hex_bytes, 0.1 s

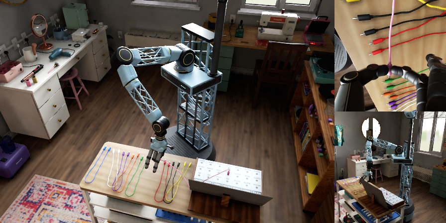R -61 1351 1152, -7 99 -12, -49 -14 -86, 4, tips 0 -16 158, 30 99 175, 0 11 160, -30 96 175. Base. Camera 1410, 0 63 77, 100 0 0

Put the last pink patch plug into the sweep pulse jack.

80D81C71580E7E58BBFFF80080E7FA8008008008007ED7F4800800800800800800
